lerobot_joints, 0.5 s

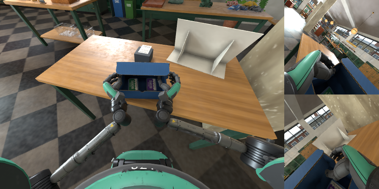R joints 31 38 -67 123 -56 -92 166, 493 -116 930, 96 27 -8, 28 -95 14, 44, tips 15 17 124, 21 76 125, 4 77 125, -13 77 122, -28 78 110. L joints 6 23 -43 123 -72 -71 158, 495 119 935, 96 -27 -5, -27 -95 -13, 0, tips 16 -40 124, 20 -54 125, 4 -52 125, -12 -47 120, -28 -50 109. Torso joints 223. Base. Head 0 46. Camera 142 0 1263, 58 0 -81, 0 -100 0
{"right_j1.pos": 30.7, "right_j2.pos": 37.8, "right_j3.pos": -67.2, "right_j4.pos": 123.0, "right_j5.pos": -56.5, "right_j6.pos": -92.3, "right_j7.pos": 166.1, "right_grip.pos": 46, "right_thumb_x.pos": 15.0, "right_thumb_y.pos": 17.1, "right_thumb_z.pos": 124.2, "right_index_x.pos": 20.9, "right_index_y.pos": 76.3, "right_index_z.pos": 125.4, "right_middle_x.pos": 3.6, "right_middle_y.pos": 76.7, "right_middle_z.pos": 124.9, "right_ring_x.pos": -12.8, "right_ring_y.pos": 77.0, "right_ring_z.pos": 121.6, "right_little_x.pos": -28.0, "right_little_y.pos": 78.2, "right_little_z.pos": 109.7, "left_j1.pos": 6.3, "left_j2.pos": 23.0, "left_j3.pos": -43.0, "left_j4.pos": 122.6, "left_j5.pos": -72.0, "left_j6.pos": -70.8, "left_j7.pos": 157.8, "left_grip.pos": 0, "left_thumb_x.pos": 15.5, "left_thumb_y.pos": -40.4, "left_thumb_z.pos": 123.7, "left_index_x.pos": 19.9, "left_index_y.pos": -53.5, "left_index_z.pos": 124.9, "left_middle_x.pos": 4.2, "left_middle_y.pos": -52.1, "left_middle_z.pos": 125.0, "left_ring_x.pos": -12.0, "left_ring_y.pos": -47.4, "left_ring_z.pos": 120.0, "left_little_x.pos": -27.8, "left_little_y.pos": -50.0, "left_little_z.pos": 109.2, "t1.pos": 223.2, "forward.pos": 0.0, "left.pos": 0.0, "turn_left.pos": 0.0, "pan.pos": -0.1, "tilt.pos": 45.9}

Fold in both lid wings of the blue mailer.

{"right_j1.pos": 19.9, "right_j2.pos": 46.4, "right_j3.pos": -57.5, "right_j4.pos": 135.5, "right_j5.pos": -52.8, "right_j6.pos": -89.3, "right_j7.pos": 159.0, "right_grip.pos": 46, "right_thumb_x.pos": 15.1, "right_thumb_y.pos": 17.3, "right_thumb_z.pos": 124.3, "right_index_x.pos": 20.8, "right_index_y.pos": 76.8, "right_index_z.pos": 125.2, "right_middle_x.pos": 3.8, "right_middle_y.pos": 77.0, "right_middle_z.pos": 125.0, "right_ring_x.pos": -12.8, "right_ring_y.pos": 77.2, "right_ring_z.pos": 121.7, "right_little_x.pos": -28.0, "right_little_y.pos": 78.3, "right_little_z.pos": 109.7, "left_j1.pos": 6.5, "left_j2.pos": 22.8, "left_j3.pos": -43.0, "left_j4.pos": 122.3, "left_j5.pos": -71.3, "left_j6.pos": -70.6, "left_j7.pos": 157.1, "left_grip.pos": 0, "left_thumb_x.pos": 15.3, "left_thumb_y.pos": -66.3, "left_thumb_z.pos": 110.7, "left_index_x.pos": 19.6, "left_index_y.pos": -38.8, "left_index_z.pos": 118.4, "left_middle_x.pos": 4.7, "left_middle_y.pos": -43.1, "left_middle_z.pos": 120.2, "left_ring_x.pos": -11.9, "left_ring_y.pos": -46.8, "left_ring_z.pos": 119.8, "left_little_x.pos": -27.9, "left_little_y.pos": -50.0, "left_little_z.pos": 109.2, "t1.pos": 222.7, "forward.pos": 0.0, "left.pos": 0.0, "turn_left.pos": 0.0, "pan.pos": -0.1, "tilt.pos": 45.9}
